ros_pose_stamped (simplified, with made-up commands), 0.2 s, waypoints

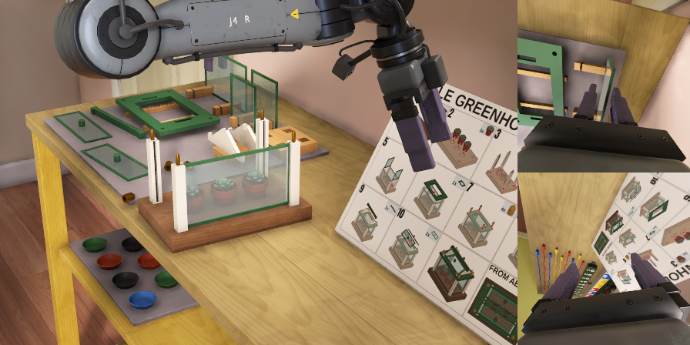R 405 -304 261, 32 -22 -92, 56 83 0, 94. L 259 653 92, 0 0 -100, 94 34 0, 28. Base. Camera -17 -1251 688, 18 89 -42, 98 -20 0
right_pose: {position: {x: 0.4054, y: -0.3038, z: 0.2615}, orientation: {x: 0.289, y: 0.937, z: -0.057, w: 0.187}}
right_gripper: {position: 0.0940}
left_pose: {position: {x: 0.2586, y: 0.6534, z: 0.0918}, orientation: {x: 0.574, y: 0.819, z: 0.000, w: 0.000}}
left_gripper: {position: 0.0278}
base: {forward: 0.0000, left: 0.0000, turn_left: 0.000}

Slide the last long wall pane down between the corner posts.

right_pose: {position: {x: 0.4055, y: -0.3038, z: 0.2615}, orientation: {x: 0.289, y: 0.937, z: -0.057, w: 0.187}}
left_pose: {position: {x: 0.2603, y: 0.6507, z: 0.0748}, orientation: {x: 0.574, y: 0.819, z: 0.001, w: 0.000}}
